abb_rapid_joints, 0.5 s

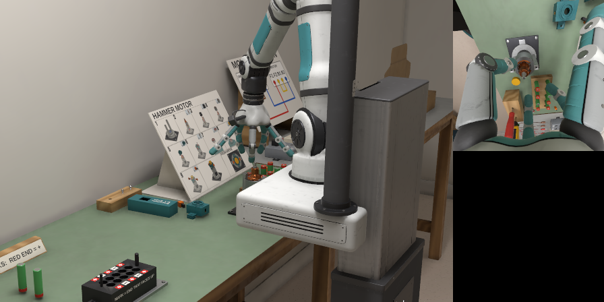R joints 37 6 129 0 43 22, 382 -241 1029, 4 -3 -100, 51 -86 4, 72, tips 0 -44 146, 111 -36 131, 26 35 147, -26 35 146, -111 -36 130. Torso joints 722. Base. Camera -582 1463 1594, 50 -82 -27, -85 -52 0
MoveAbsJ [37.0,5.8,128.7,0.3,42.7,22.1], vmax, fine, tool0;
g_MoveTo 71.7;
Set_thumb [0.0,-44.3,146.1];
Set_index [111.2,-36.1,130.7];
Set_middle [25.7,35.3,146.6];
Set_ring [-25.6,35.3,146.1];
Set_little [-111.4,-36.4,130.5];
Set_torso [722.2];
Set_base [0.0,0.0,0.0];

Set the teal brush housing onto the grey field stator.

MoveAbsJ [32.9,0.7,133.5,-0.1,35.0,-0.7], vmax, fine, tool0;
g_MoveTo 71.9;
Set_index [113.5,-36.6,128.3];
Set_middle [25.9,35.3,146.5];
Set_ring [-25.3,35.5,146.1];
Set_little [-113.4,-37.1,128.4];
Set_base [0.0,0.1,0.0];
